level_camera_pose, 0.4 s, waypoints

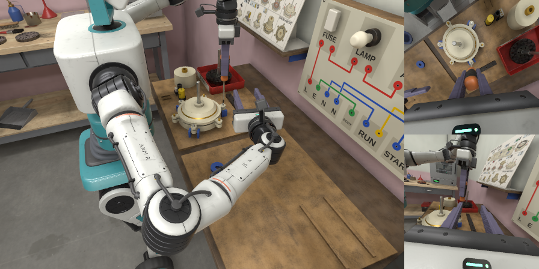R 129 440 675, -8 6 100, 100 -1 8, 56. L 70 437 829, 0 100 0, 4 0 100, 29. Base. Camera 649, -2 67 74, 100 2 0
R532610419492506600600499508056 L518609457500600500504500600029 B500500500

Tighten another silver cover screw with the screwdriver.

L517609457501600500429500570000
